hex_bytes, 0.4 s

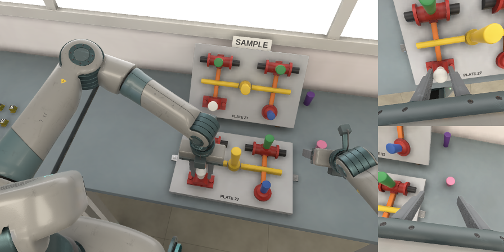R 411 857 462, 10 83 55, 98 0 -18, 90. L 20 887 416, 0 100 0, 98 0 -19, 42. Base. Camera 964, -2 83 56, 100 2 0

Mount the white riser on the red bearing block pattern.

8008008008008008004CC7F580173B800800800ACF800800800
